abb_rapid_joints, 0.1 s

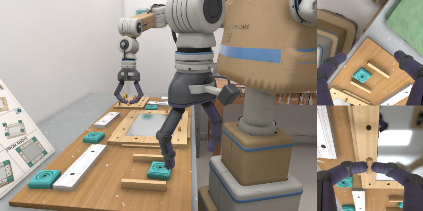R joints 94 27 -106 85 -65 6 -11, 455 -190 103, 7 18 -98, -94 34 0, 5, tips 0 -12 130, 0 9 130. L joints 118 51 -120 114 -75 11 -6, 356 349 170, 0 0 -100, 91 41 0, 80, tips 0 48 146, 0 -48 146. Torso joints 529. Base. Camera 465 691 374, -14 -94 -30, -99 16 -3
T_ROB_R: MoveAbsJ [94.5,26.8,-106.3,84.9,-64.6,6.4,-11.0], vmax, fine, tool0;
T_ROB_R: g_MoveTo 4.8;
T_ROB_R: Set_thumb [0.0,-12.0,129.5];
T_ROB_R: Set_index [0.0,9.4,130.4];
T_ROB_L: MoveAbsJ [117.6,50.7,-120.2,113.9,-74.8,11.4,-5.6], vmax, fine, tool0;
T_ROB_L: g_MoveTo 79.8;
T_ROB_L: Set_thumb [0.0,48.4,146.1];
T_ROB_L: Set_index [0.0,-48.0,146.3];
Set_torso [528.9];
Set_base [0.0,0.0,0.0];

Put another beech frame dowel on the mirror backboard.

T_ROB_R: MoveAbsJ [95.6,24.2,-105.3,84.4,-69.9,5.8,-0.7], vmax, fine, tool0;
T_ROB_R: g_MoveTo 0.0;
T_ROB_R: Set_thumb [0.0,-9.3,128.5];
T_ROB_R: Set_index [0.0,3.9,127.9];
T_ROB_L: MoveAbsJ [117.5,50.7,-120.2,113.9,-74.8,11.5,-5.7], vmax, fine, tool0;
T_ROB_L: g_MoveTo 80.1;
T_ROB_L: Set_thumb [0.0,48.7,146.1];
T_ROB_L: Set_index [0.0,-48.1,146.2];
